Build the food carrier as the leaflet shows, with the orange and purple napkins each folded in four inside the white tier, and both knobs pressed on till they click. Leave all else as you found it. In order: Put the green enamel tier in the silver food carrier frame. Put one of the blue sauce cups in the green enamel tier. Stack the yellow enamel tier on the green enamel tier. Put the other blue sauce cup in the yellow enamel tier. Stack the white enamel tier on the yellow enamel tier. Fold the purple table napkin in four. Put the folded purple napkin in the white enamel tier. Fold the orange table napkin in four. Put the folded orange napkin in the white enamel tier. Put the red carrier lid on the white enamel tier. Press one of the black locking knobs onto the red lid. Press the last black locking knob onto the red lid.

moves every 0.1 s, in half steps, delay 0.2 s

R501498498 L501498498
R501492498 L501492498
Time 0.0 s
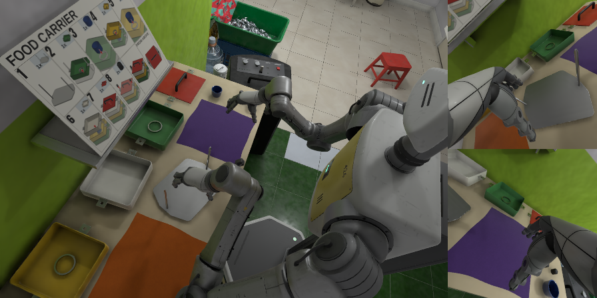C556 R547716432500600500410500544104t509490633i525612635m507613635r489613631e636721414 L503710341500600500590500456104t509510633i525388635m506387635r489387631e510699253

R501478498e497482501 L501478498e499482502
R503462499e500464500 L503464499e500464500
R503452499e499456502 L503454499e499454502
R504452498e496456502 L504452498e497456501
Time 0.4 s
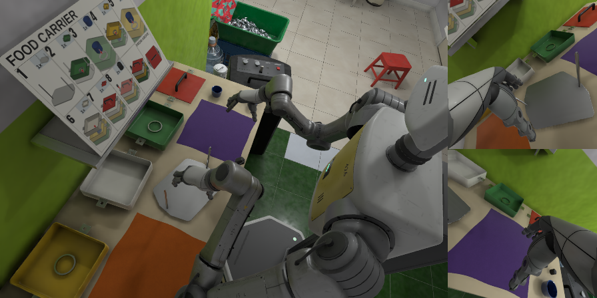C556 R547711432500600500410500544104t509490633i525612635m507613635r489613631e636717414 L503705342500600500590500456104t509510633i525388635m506387635r489387631e510695253

R501460498e500458500 L501458498e500458500
R501474498e505466496 L500474500e503466495
hold
hold
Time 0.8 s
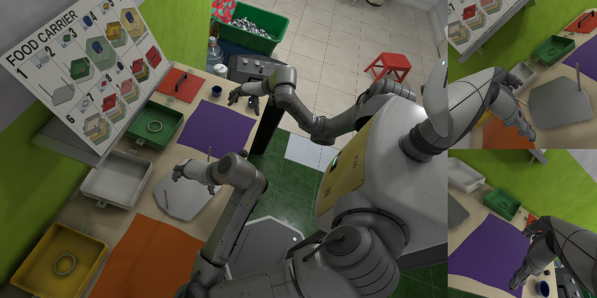C556 R547703432500600500410500544104t509490633i525612635m507613635r489613631e636708414 L503697342500600500590500456104t509510633i525388635m506387635r489387631e510686253

hold
L501496498
hold
R496502502501500503500t500502501i500498501m500497500r500497500 L500492504501504503500
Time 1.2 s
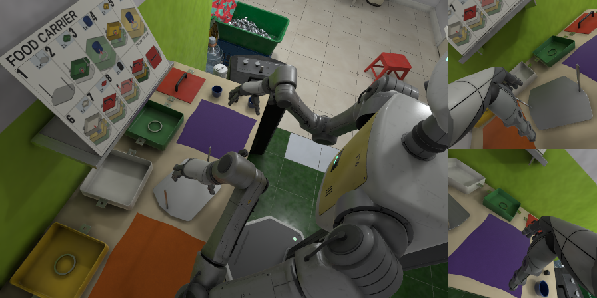C556 R547703432500600500410500544104t509490633i525612635m507613635r489613631e637708414 L503697341500600500590500456104t509510633i525388635m506387635r489387631e510686253

R485516514505504507500t501506501i500494501m500494500r500494500 L490478522505512507500
R471534527509506512500t501509500i500491500m500491500r500491500 L482462540510518510500
R458548536511508518500t502510500i500492499m500490500r500490500 L475452552513524514500
R453556542511510520500t502510500m500489500r500489500 L470446561515530518500
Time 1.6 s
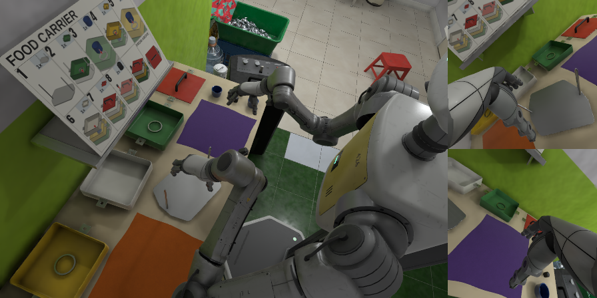C556 R543707435495600503411494546094t510496634i525605637m506607635r489607631e638709412 L501692346496600503586505449104t509510633i525388635m506387635r489387631e508683255

R450558543513512521500t502510500i500495499m500489500r500489500 L469444563515532518500
R450558543515512522500t502511500i500493500m500489500r500489500 L470446556516530516500
R451556541515510522500t502511500i500490500m500489500r500489500 L474452550514526515500
R455552539513510521500t502511500i500489500m500489500r500489500 L479460541512522511500
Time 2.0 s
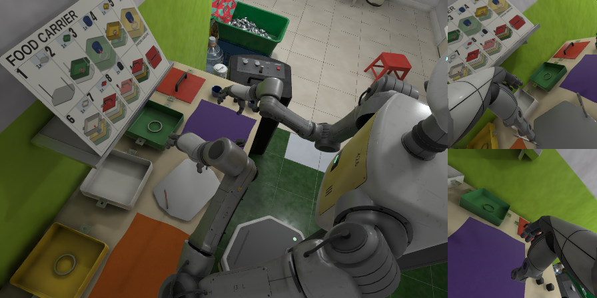C556 R532719445481597513417477552070t512509634i525597635m506593635r489593631e639711404 L493681361485598516570522432104t509510633i525388635m506387635r489387631e501676258

R462544534511508518500t502510500i500489500m500489500r500489500 L486472529509514508500
R469534526510506515500t501509500i500489500m500489500r500489500 L493482517506508506500e491488499
R480524519507506511500t501509500i500489500m500490500r500493500
R490514510505504507500t501508500i500489500m500495500r500495500
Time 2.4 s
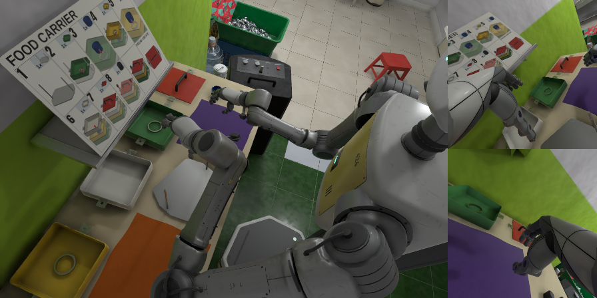C556 R522729453471593522424463554044t514521634i525583635m506579635r489579631e635713398 L489674368481595523560530426104t509510633i525388635m506387635r489387631e498672259

Rt500502500i500495500m500496500r500496500
Rt500502500i500496500
Rt500504499i500497499m500497499
Rt500499500i500499500m500499500
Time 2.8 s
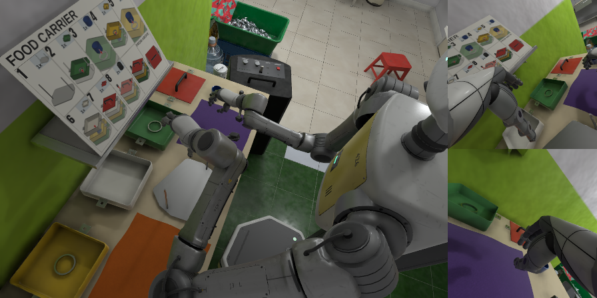C556 R520731455468592524426460555030t515527634i525574635m506572635r489573631e634714396 L489674368481595524560531426104t509510633i525388635m506387635r489387631e498672259

Rt500499500
Rt500507498i500496499m500498499
Rt500499500i500500501m500501500
R504496498t500501500i500499500m500501500 L504496498
Rt499497502i500502501m500502501r500501500
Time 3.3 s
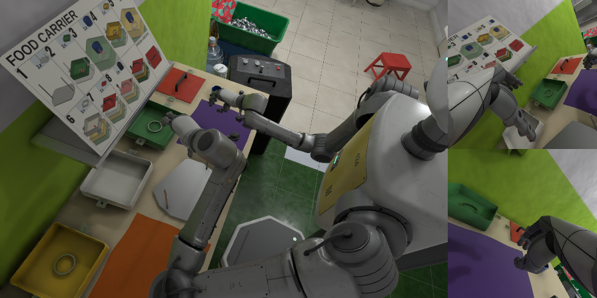C556 R521731455468592524426460555024t515531633i525571635m506571635r489572631e634714396 L489674368481595524560531426104t509510633i525388635m506387635r489387631e498672259

Rt500499501i500501500
hold
hold
Rr500499500 B501498507
B502494521
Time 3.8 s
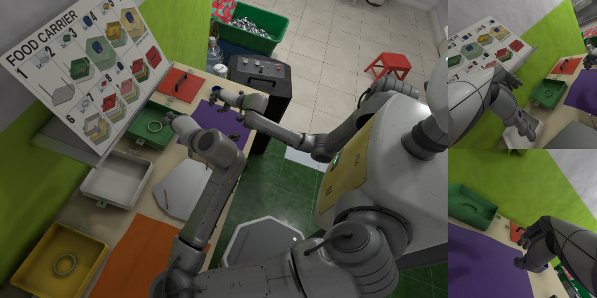C556 R521731455468592524426460555027t515529634i525572636m506572635r489573631e634714396 L489674368481595524560531426104t509510633i525388635m506387635r489387631e498672259

B503489537
L502500501 B504486550
B505483560
B506481565
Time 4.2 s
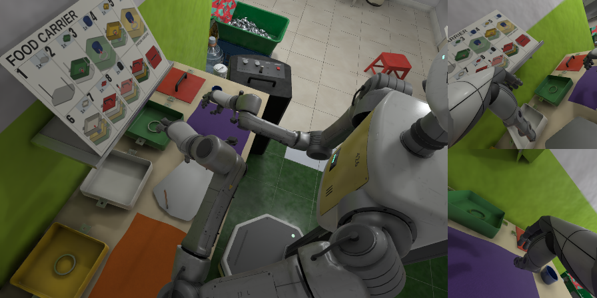C556 R507731448466592521421460547027t515529634i525572636m506572635r489572631e626714401 L485674358478595522567531433104t509510633i525388635m506387635r489387631e505672251

B506481565
B506483561
B505486552
B504489538
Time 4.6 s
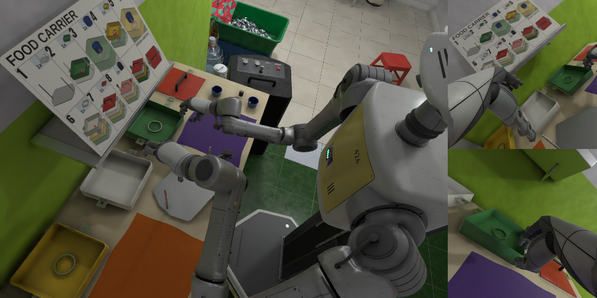C556 R484731431462592514414460530027t515529634i525572636m506572636r489572631e610714408 L480674339475595517579531447104t509510633i525388635m506387635r489387631e520672237

B502494523
hold
hold
hold
